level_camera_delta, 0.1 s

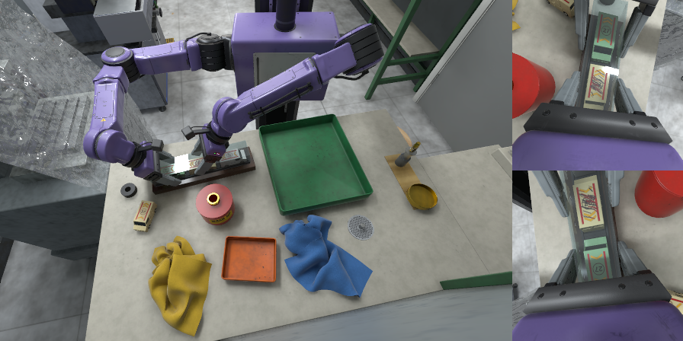R -273 637 367, 48 86 14, 27 0 -96, 72. L -194 616 388, -57 81 -16, -27 0 96, 62. Base. Camera 683, -2 87 50, 100 2 0

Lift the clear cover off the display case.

R497459499500500500500 L504469501499500501490 B500500500
